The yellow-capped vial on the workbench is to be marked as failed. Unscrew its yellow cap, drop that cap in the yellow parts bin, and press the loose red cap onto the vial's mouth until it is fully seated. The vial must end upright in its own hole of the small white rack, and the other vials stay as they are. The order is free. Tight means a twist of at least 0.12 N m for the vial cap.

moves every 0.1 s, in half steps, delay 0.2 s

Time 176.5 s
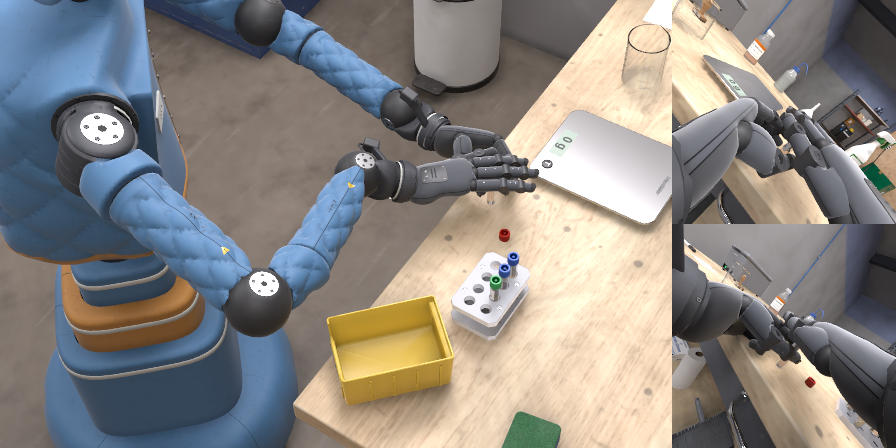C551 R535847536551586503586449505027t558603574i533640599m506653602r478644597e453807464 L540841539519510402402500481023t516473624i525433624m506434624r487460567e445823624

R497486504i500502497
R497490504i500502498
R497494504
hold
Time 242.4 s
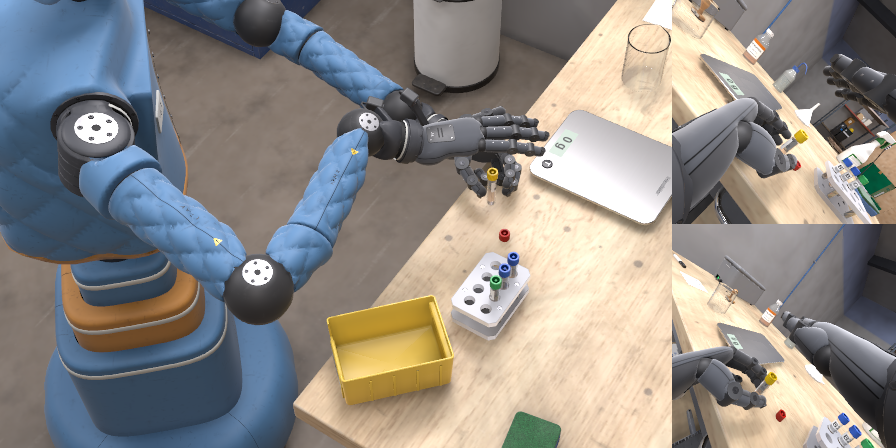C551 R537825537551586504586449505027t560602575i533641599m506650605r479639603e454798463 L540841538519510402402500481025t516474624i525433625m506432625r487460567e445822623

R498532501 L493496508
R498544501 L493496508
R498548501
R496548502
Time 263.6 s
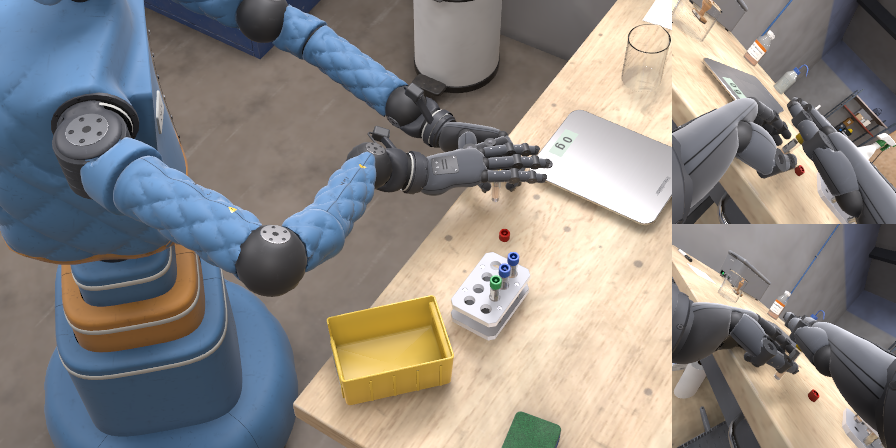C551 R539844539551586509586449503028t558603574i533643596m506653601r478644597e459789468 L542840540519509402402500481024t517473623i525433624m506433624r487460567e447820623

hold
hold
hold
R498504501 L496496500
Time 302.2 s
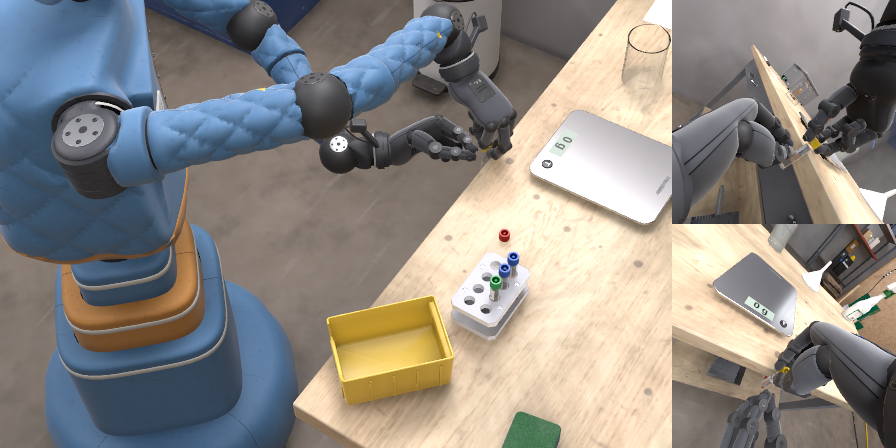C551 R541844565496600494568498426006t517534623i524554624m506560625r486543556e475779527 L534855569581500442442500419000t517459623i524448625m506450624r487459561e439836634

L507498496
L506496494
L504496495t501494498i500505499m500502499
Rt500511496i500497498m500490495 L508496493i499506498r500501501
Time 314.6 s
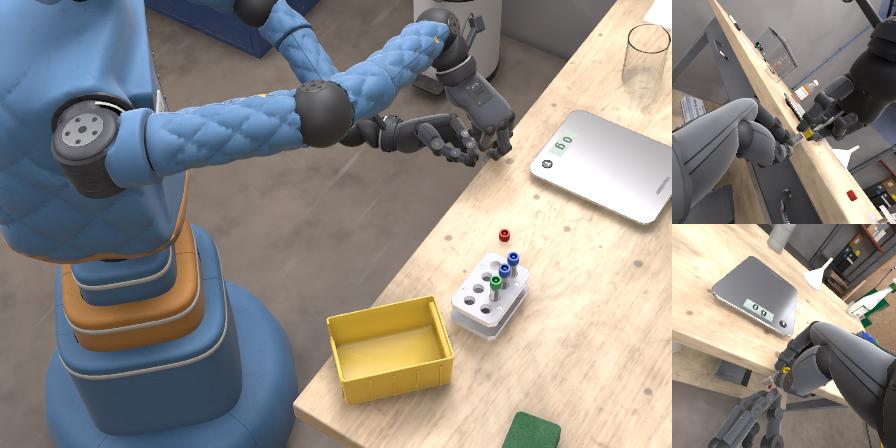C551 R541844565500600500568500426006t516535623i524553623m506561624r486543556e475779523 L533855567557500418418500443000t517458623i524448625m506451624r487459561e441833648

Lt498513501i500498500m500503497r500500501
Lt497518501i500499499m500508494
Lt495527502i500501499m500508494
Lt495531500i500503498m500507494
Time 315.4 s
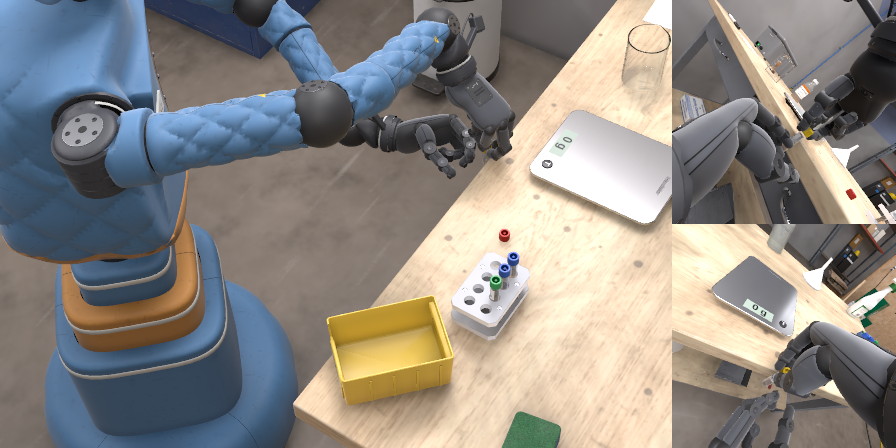C551 R541844564500600500568500426006t516535623i524553623m506561624r486543556e475778523 L532855567557500418418500443026t510498624i524452621m506461614r487459560e441833648

Lt499510497m500501496
Li500503497m500501496
Li500503497m500501496
Li500503497m500501496
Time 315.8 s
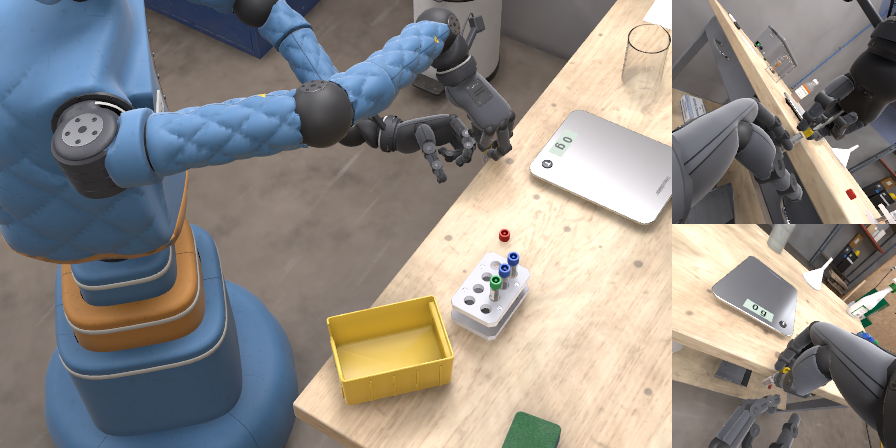C551 R541844564500600500568500426006t516535623i524553623m506561624r486543556e475778523 L532855567557500418418500443037t508513621i523456618m506463609r487459560e441833648

Li500503497m500501496
L498496496i500503497m500501496
L500496487t500501500i500502497m500501496
L502496478i500502497m500501496
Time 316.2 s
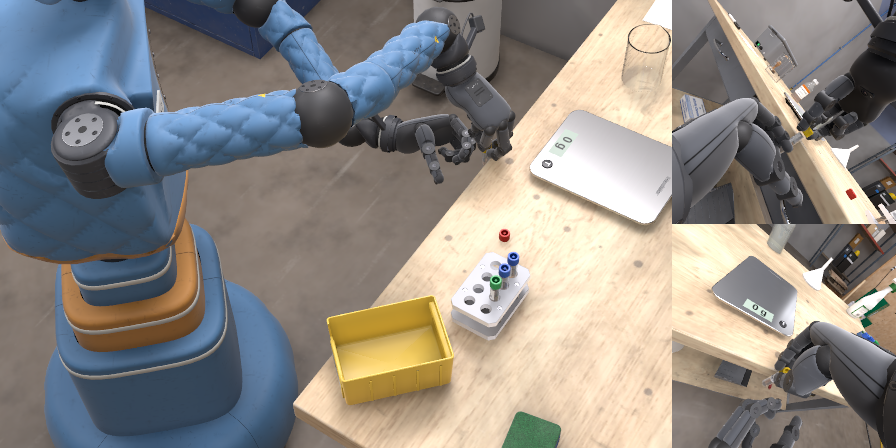C551 R541844565500600500568500426006t516535623i524553623m506561624r486543556e475778523 L532855567557500418418500443036t507515620i523460614m506464603r487459560e441833648

L502496478i500502497m500500496
L500498484i500502497m500500496
Rt500510497i500499500 L500498491i500501497m500500496
Li500501497m500500497
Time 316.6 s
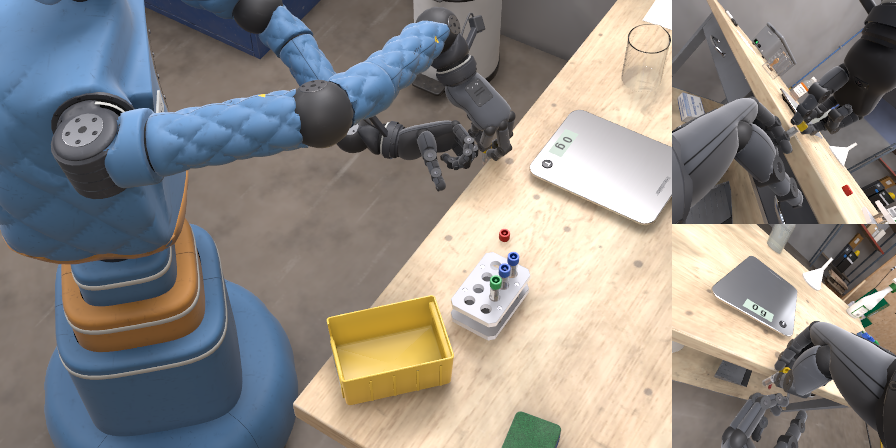C551 R541844564500600500568500426006t516535623i524553623m506561624r486543556e475778523 L533855562557500418418500443035t507515620i523463610m506465598r487459560e442833644

Li500501497m500500498
hold
L500496500
L508496498
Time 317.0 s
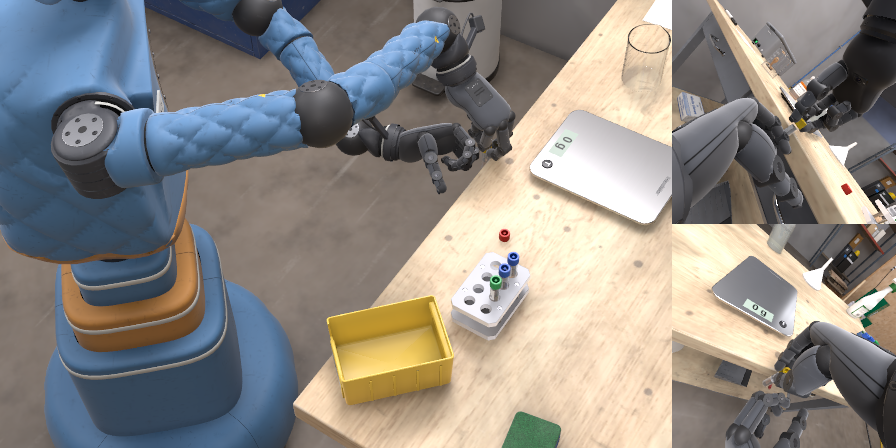C551 R541844564500600500568500426006t516535623i524553624m506561624r486543556e475778523 L533855561557500418418500443034t507515620i523464605m506465594r487459560e442833643

L513496495
L512496493
L508496493
L504496495
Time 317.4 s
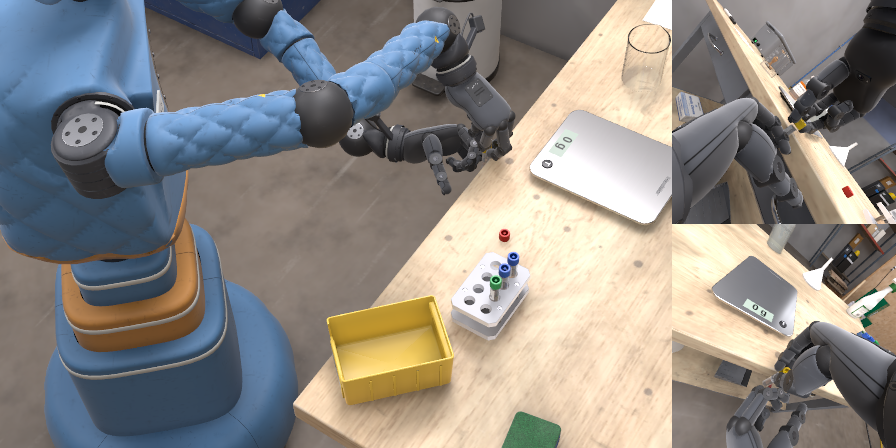C551 R541844564500600500568500426006t516535623i524553624m506561624r486543556e475778523 L536855560557500418418500443034t507515620i523464605m506465594r487459560e442832639

L504496498
L504494498
L505496497
L506496494
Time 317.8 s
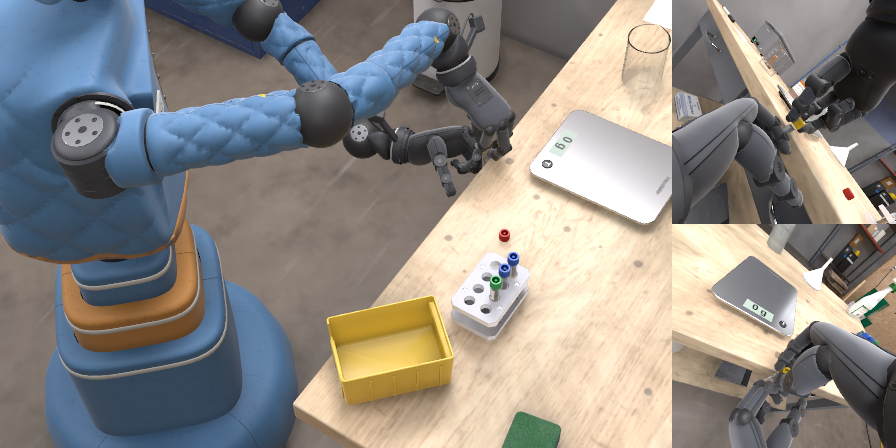C551 R541844564500600500567500426006t516535623i524553624m506561624r486543556e475778523 L537855560557500418418500443034t507515620i523465605m506466593r487459560e442832638

Rt501511497m500488495 L506496494m500498503
Rt501513495i500498499m500487494 Li500496503m500496505
Rt501514495i500497499m500486493 Li500493505m500495507
Rm500485493 Li501492506m500493509
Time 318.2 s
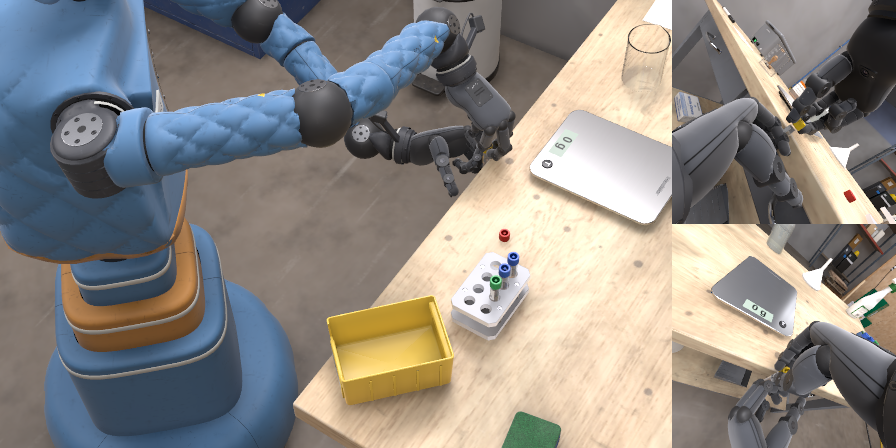C551 R541844564500600500567500426005t517536623i524553624m506561624r486543556e475779523 L538855560557500418418500443032t507515620i523467603m506467592r487459560e442832636

Li501491507m500493509
hold
L508494493m500495505
L510494493i500496503m500496503
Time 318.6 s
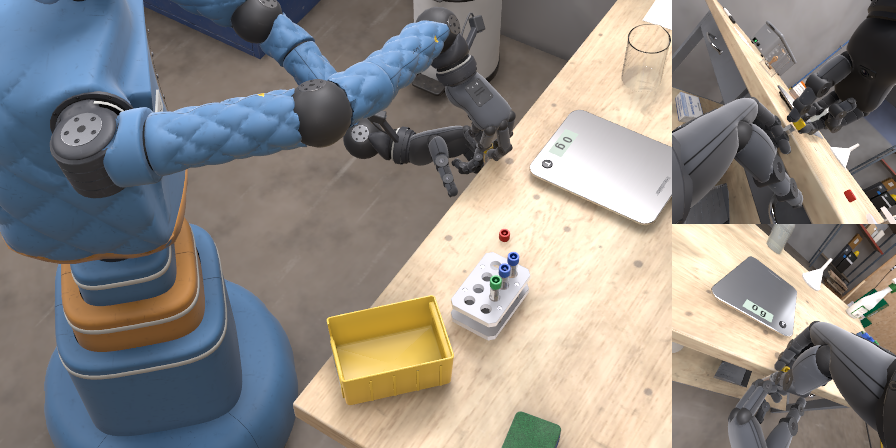C551 R541844564500600500567500426005t518537622i524553624m506562624r486543556e475779523 L538855560557500418418500443035t507515620i523463606m506464596r487459560e442832636

R496498502500500500500 L511494492i500498502m500498501
L511494492i500499501m500499500
L510494490i500499500m500499500
R496498500 L509494488i500497501m500499502
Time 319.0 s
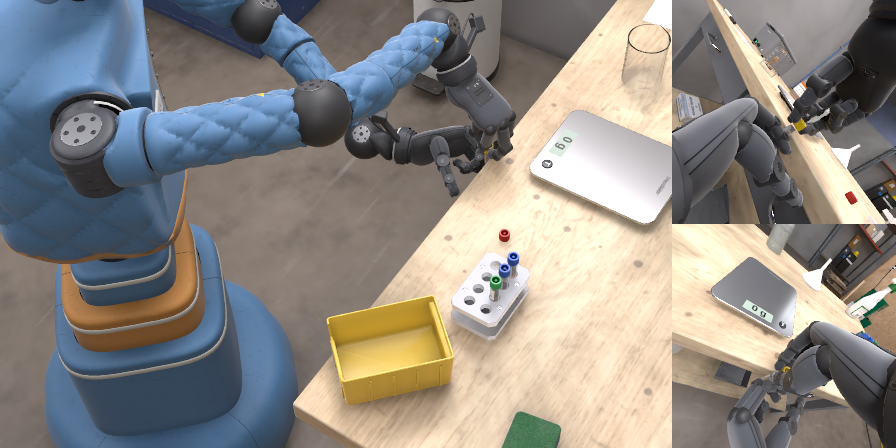C551 R542844564500600500567500426004t518537622i524553624m506562625r486543556e475779523 L539855560558500418418500442033t507515620i523466604m506466593r487459560e442832636

Li500494503m500498505
L506494485i501492507m500496508
Rt499512496 Li501491508m500494509
Li501491508m500493509
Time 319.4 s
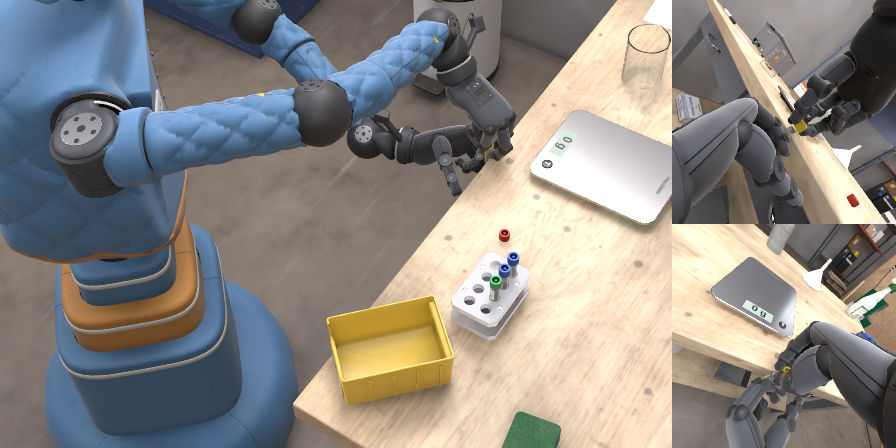C551 R542844564500600500567500426004t518537622i524553624m506562625r486543556e475779523 L540855560558500419419500442031t507515620i523468601m506468591r487459560e442832635

Li501491508m500493509
R496498502 Li501490508
Li501490508m500493508
Lm500493507
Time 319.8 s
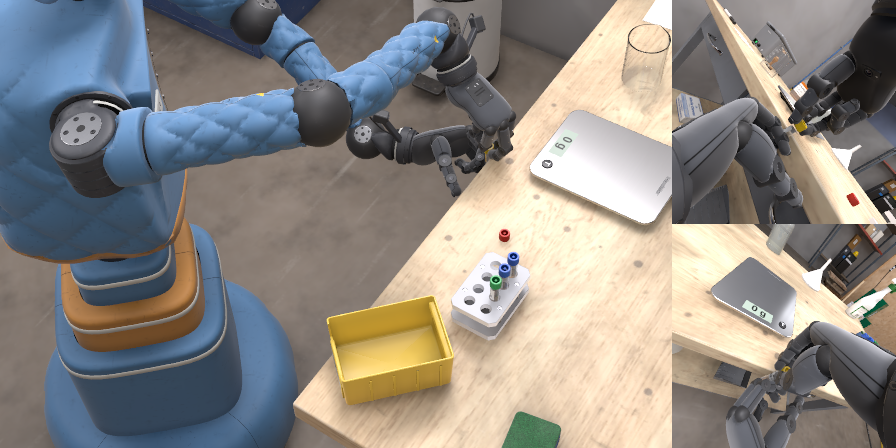C551 R542844564500600500567500426004t517537622i524553624m506562625r486543556e475779523 L539855560558500419419500442033t507515620i523466604m506467593r487459560e442832635

R499498498500500500500 L508492486m500494505
Li501492505m500494504
Rt499511496m500483491 Li501493504m500496503
Rm500485492 Li501494503m500498502
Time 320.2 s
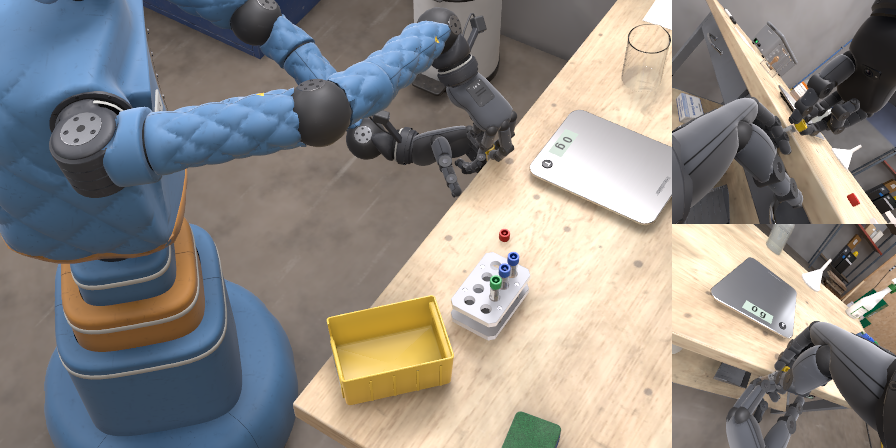C551 R542844564501600500567499426004t517537622i524553624m506562625r486543556e475779523 L540856560558500419419500442035t507515620i523464606m506464594r487459560e442832634

Li500495502m500499502
Rt499506498i500498499m500491496 Lm500500502
Rt500501500i500499500m500499500 Li500495503m500501503
Rt500499500i500501500m500501500 Li500495505m500500504
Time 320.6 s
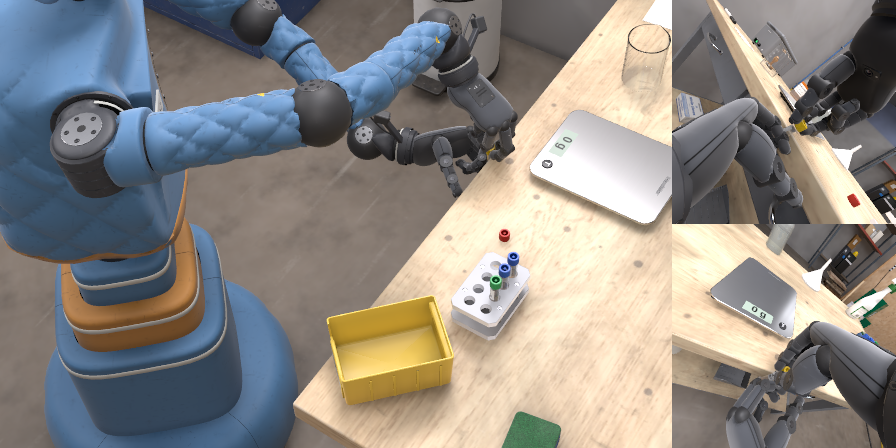C551 R542844564501600500567499426004t517537622i524553624m506563625r486543556e475779523 L540856560558500419419500442034t507515620i523465603m506466593r487459560e442832634

Rt500498500i500502500 Li500496505m500499504
Rt500497500i500502500m500500499 Lm500497503
Rt500497500i500502500m500501499 Li500496505m500496502
Rt500491501i501512500m500506499r500499503 Lm500494501
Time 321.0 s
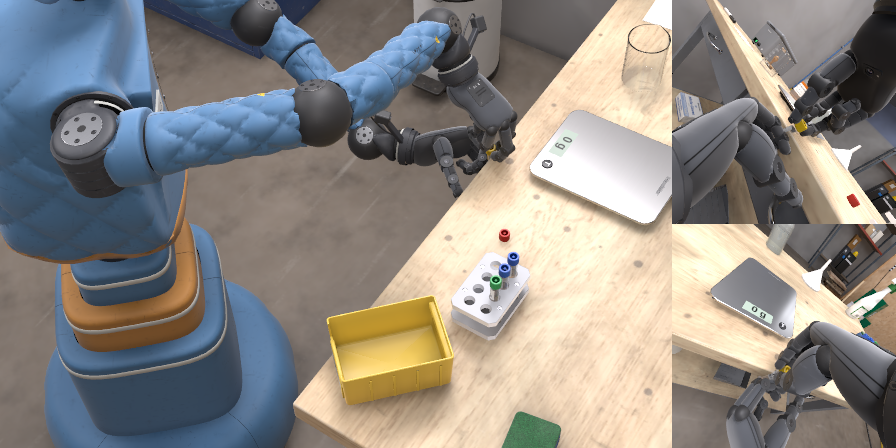C551 R542844564500600500567499426009t517536623i524556624m506566626r486543556e475779523 L540856560558500419419500442033t507515620i523465604m506467595r487459560e442832634

Rt500491501i501514500m500507499r500499505 Lm500494501
Rt500492501i501514500m500506499r500499505 Lm500494502
Ri500505500m500500499r500499505 Li500496501m500496504
Ri500500501m500497500r500499505 Li500498499m500499505
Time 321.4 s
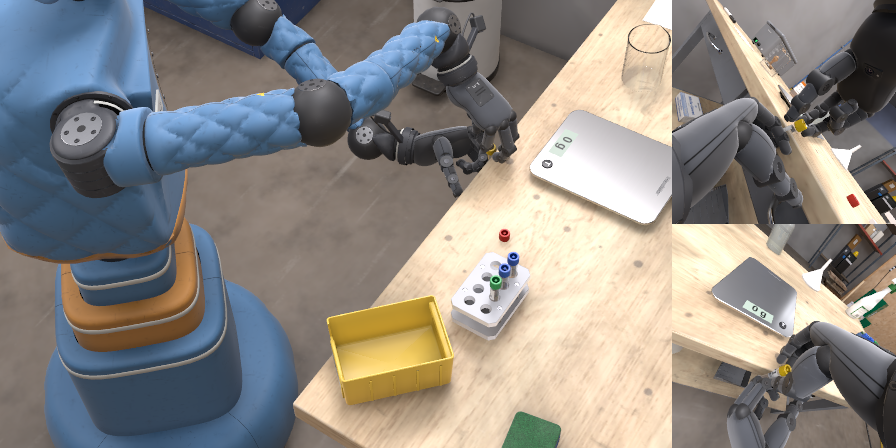C551 R542844564500600500567500426027t517527623i525568624m506572625r487542560e475779523 L540856560558500419419500442035t507515620i523464606m506464592r487459560e442832634

Rr500499504 Li500499498m500502503
Ri500498500 Li500502497m500504501
R495496498502500499500r500499501 Li500503497m500505500
R492496498505500497500m500499500 Li500503498
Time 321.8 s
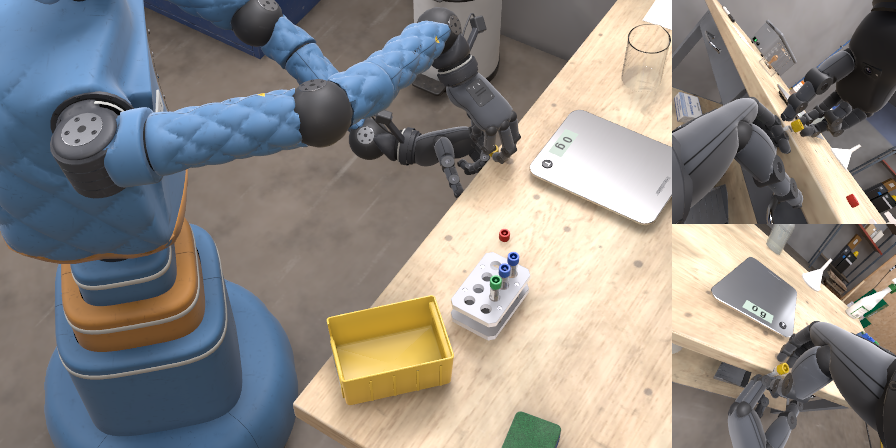C551 R542844564500600500567500426030t517524624i526570625m506571624r487541566e475779523 L540855559558500418418500442035t507515620i523463604m506465594r487459560e442831634

R493496495509500495500 Li500502501m500501501
R496498493512500493500 Li500500502m500496501
R496498493512500493500 Li500499502m500494501
R495498491512500493500 Li500498501m500494501
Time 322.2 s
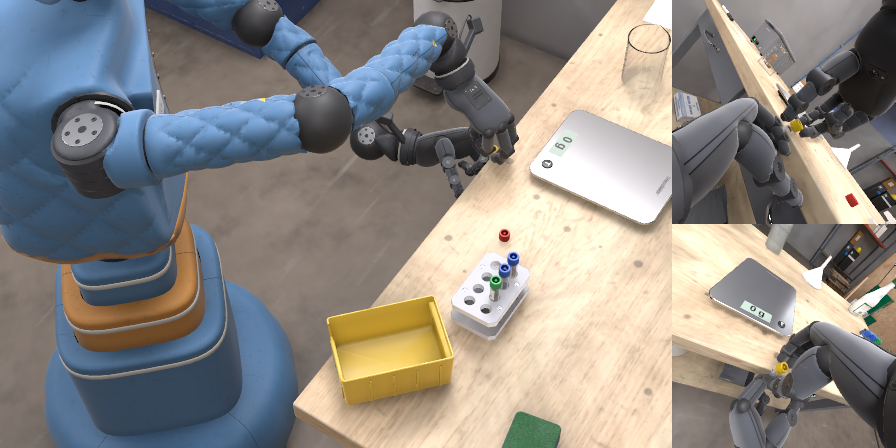C551 R541844564503600505567501426029t517524624i526569625m506570624r487540566e475778520 L541855559557500418418500443031t507515620i523467603m506469593r487459560e442831633

R496496493512500493500 Lm500494502
R497496495509500495500 Lm500494504
R496498497 Lm500494507
Lm500495508
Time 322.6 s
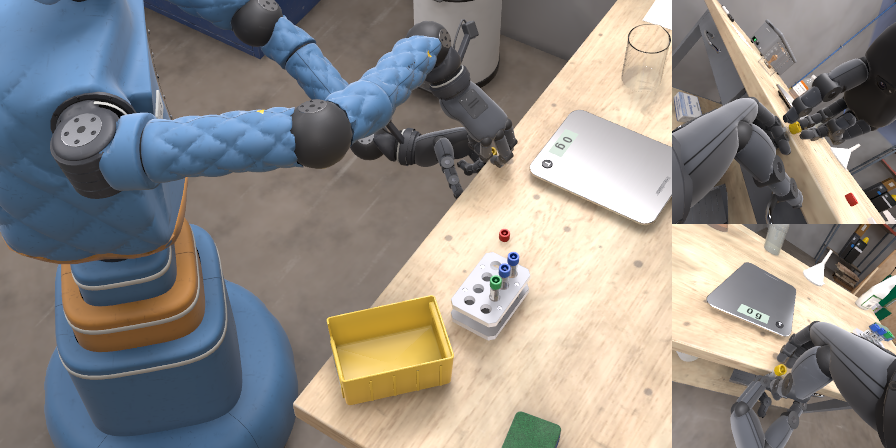C551 R541844563508599514568505426029t517524624i526569625m506570624r487540566e475778511 L540855559557500418418500443034t507515620i523465604m506465590r487459560e442831634

hold
Lm500496507
Lm500497506
Lm500497506
